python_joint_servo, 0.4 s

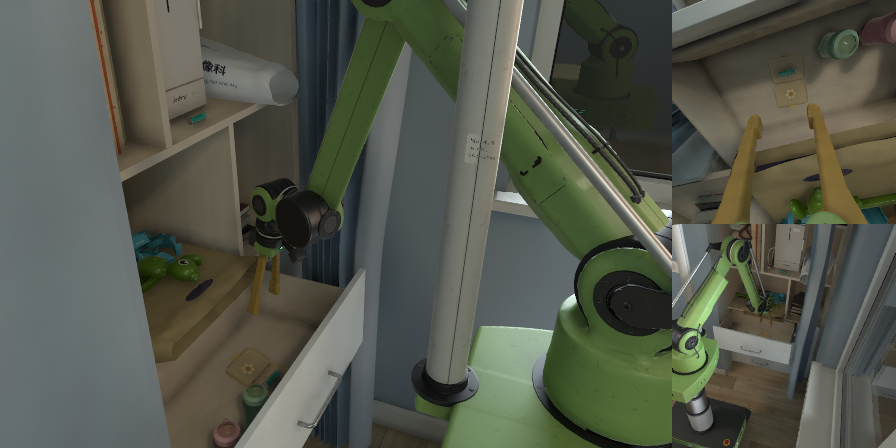R joints -69 52 157 2 80 -17, 292 666 224, 1 17 -99, -100 7 0, 70. Torso joints 332. Camera -593 135 950, 82 33 -47, 38 -92 1
arm.servo_j([-1.200, 0.902, 2.748, 0.035, 1.403, -0.300])
arm.gripper.move(0.070)
torso.move(0.332)

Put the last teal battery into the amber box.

arm.servo_j([-1.168, 0.713, 2.627, 0.089, 1.276, -0.354])
